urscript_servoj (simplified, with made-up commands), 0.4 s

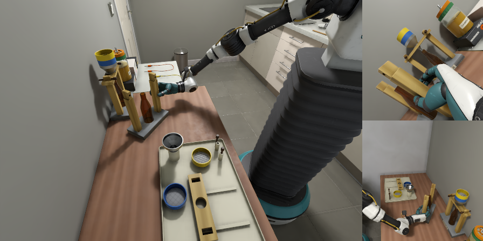R joints -26 55 30 -117 -52 -65, 216 -771 141, 99 -13 4, -13 -99 4, 31, tips 17 22 125, 23 68 126, 6 67 125, -10 43 56, -22 42 51. Torso joints 435. Base. Camera 816 -357 619, -66 -30 -69, -39 92 -3
servoj([-0.4480, 0.9569, 0.5253, -2.0397, -0.9026, -1.1297])
rq_move(174)
set_thumb([0.017, 0.022, 0.125])
set_index([0.023, 0.068, 0.126])
set_middle([0.006, 0.067, 0.125])
set_ring([-0.010, 0.043, 0.056])
set_little([-0.022, 0.042, 0.051])
set_torso([0.435])
set_base([0.000, 0.000, 0.0000])

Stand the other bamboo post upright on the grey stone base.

servoj([-0.4449, 0.9561, 0.5219, -2.0428, -0.9033, -1.1298])
rq_move(124)
set_thumb([0.016, 0.014, 0.125])
set_index([0.024, 0.078, 0.126])
set_middle([0.006, 0.078, 0.125])
set_ring([-0.010, 0.042, 0.061])
set_little([-0.021, 0.040, 0.056])
set_base([0.000, 0.000, 0.0002])
